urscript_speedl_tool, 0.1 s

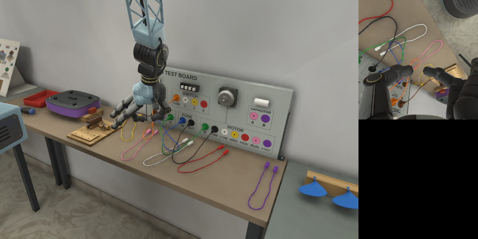R -108 441 859, -10 96 25, -96 -2 -28, 22, tips 0 -24 158, 30 125 157, 0 22 160, -30 125 157. Camera 601, 1 45 89, 100 -2 0

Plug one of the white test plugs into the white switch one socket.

speedl(in_tool([0.086, 0.031, 0.074, -0.20, 0.13, -0.60]), a=5)
rq_move(218)
set_thumb([0.000, 0.000, 0.000])
set_index([0.000, 0.000, 0.000])
set_middle([0.000, 0.000, 0.000])
set_ring([0.000, 0.000, 0.000])
